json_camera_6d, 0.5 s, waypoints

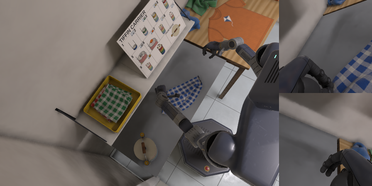R 474 -262 1449, -3 47 88, -70 -64 32, 28, tips 15 25 125, 24 68 125, 6 69 125, -10 40 66, -22 39 60. L 180 4 1507, 22 30 93, 14 93 -33, 0, tips 17 -38 125, 23 -46 124, 8 -49 126, -10 -43 56, -22 -41 51. Base. Camera 1484, -13 -34 -93
{"right": {"position": [0.474, -0.262, 1.449], "rotation": [-0.716, 0.608, -0.343, -0.698, -0.643, 0.316], "gripper": 0.028, "thumb": [0.015, 0.025, 0.125], "index": [0.024, 0.068, 0.125], "middle": [0.006, 0.069, 0.125], "ring": [-0.010, 0.040, 0.066], "little": [-0.022, 0.039, 0.060]}, "left": {"position": [0.180, 0.004, 1.507], "rotation": [0.966, -0.201, -0.161, 0.139, 0.932, -0.334], "gripper": 0.000, "thumb": [0.017, -0.038, 0.125], "index": [0.023, -0.046, 0.124], "middle": [0.008, -0.049, 0.126], "ring": [-0.010, -0.043, 0.056], "little": [-0.022, -0.041, 0.051]}, "base": [0.000, 0.000, 0.000]}

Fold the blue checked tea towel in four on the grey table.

{"right": {"position": [0.449, -0.210, 1.448], "rotation": [-0.716, 0.629, -0.303, -0.698, -0.646, 0.310], "gripper": 0.028, "thumb": [0.015, 0.025, 0.125], "index": [0.024, 0.068, 0.125], "middle": [0.006, 0.069, 0.125], "ring": [-0.010, 0.041, 0.065], "little": [-0.021, 0.039, 0.059]}, "left": {"position": [0.142, 0.044, 1.481], "rotation": [0.935, -0.328, -0.136, 0.274, 0.911, -0.309], "gripper": 0.000, "thumb": [0.017, -0.057, 0.118], "index": [0.021, -0.040, 0.122], "middle": [0.006, -0.039, 0.120], "ring": [-0.011, -0.043, 0.056], "little": [-0.021, -0.041, 0.051]}, "base": [0.000, 0.000, 0.000]}
